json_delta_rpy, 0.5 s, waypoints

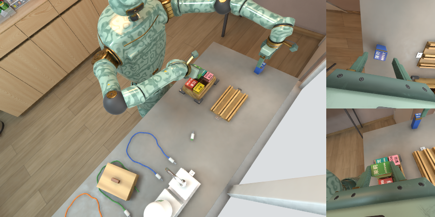R 451 63 148, 0 72 -69, 100 0 -1, 52. L 693 336 93, -1 -1 -100, -16 -99 1, 70. Base. Camera 792 -409 870, -40 23 -89, 74 65 -17

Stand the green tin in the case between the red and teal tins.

{"right": {"position": {"x": 1.5, "y": 1.2, "z": -16.6}, "rotation": {"roll": -0.8, "pitch": -0.2, "yaw": -0.5}, "grip": 0.40}, "left": {"position": {"x": -0.8, "y": -0.8, "z": -14.2}, "rotation": {"roll": 0.2, "pitch": -0.4, "yaw": 0.0}, "grip": 0.57}, "base": {"forward": 0.1, "left": -0.1, "turn_left": 0.0}}
